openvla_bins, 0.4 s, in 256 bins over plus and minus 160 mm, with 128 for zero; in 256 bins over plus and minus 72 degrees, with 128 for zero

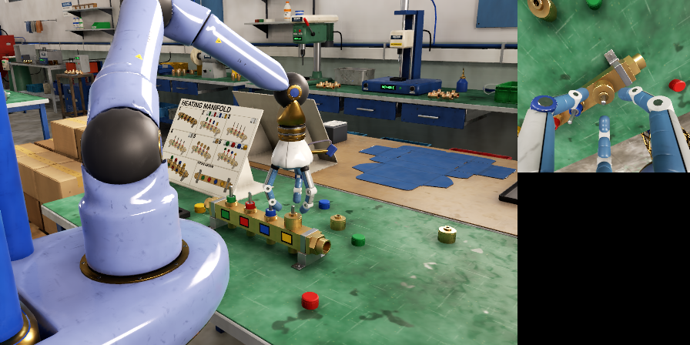R 76 69 1036, 4 95 30, -34 29 -89, 50, tips 0 -34 146, 28 16 147, -28 17 147. Base. Camera 506, -3 -95 -30

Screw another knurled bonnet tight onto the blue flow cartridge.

150 117 80 126 69 110 94 128 128 128 128 128 128 127 128 128 128 128 128
